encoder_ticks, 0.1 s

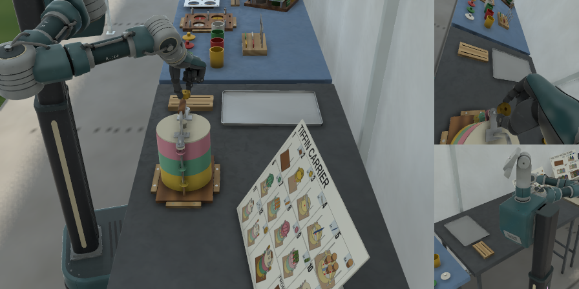R joints 102 119 -102 134 104 -63 -34, 287 -324 235, -3 -1 -100, 69 72 -2, 11, tips 16 28 124, 16 64 125, 7 45 62, -10 43 56, -22 42 51. Torso joints 772. Base. Camera 125 -1462 867, 17 80 -58, 97 -22 -1
3207,3399,889,3577,3237,1333,1660,11,16,28,124,16,64,125,7,45,62,-10,43,56,-22,42,51,772,0,0,2048

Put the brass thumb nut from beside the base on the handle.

3197,3405,868,3579,3223,1355,1648,0,17,43,120,18,50,121,7,45,63,-10,43,56,-21,42,51,772,0,0,2048
